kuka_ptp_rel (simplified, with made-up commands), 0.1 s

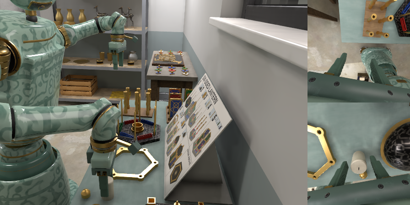R joints 87 72 -84 109 109 -96 65, 482 -378 47, 0 0 -100, 3 -100 0, 56. L joints 126 69 -94 133 145 -118 92, 401 276 223, 0 0 -100, -21 -98 0, 60. Torso joints 183. Base. Camera 623 -908 516, -3 92 -38, 100 4 3

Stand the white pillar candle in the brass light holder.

R: GRIP(37.6)
